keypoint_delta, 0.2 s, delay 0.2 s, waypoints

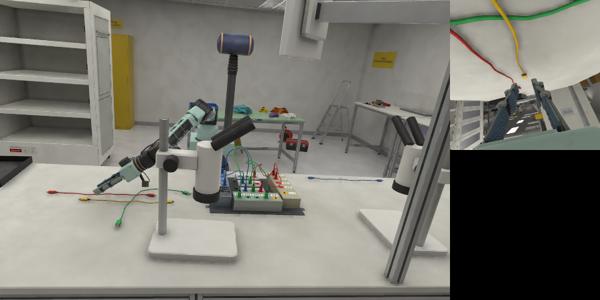R -463 545 1064, -81 58 -7, 9 1 -100, 36. Base. Camera 606, 2 31 95, 100 -8 0

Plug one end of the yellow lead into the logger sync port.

R480510500500500500500500500 B500500500
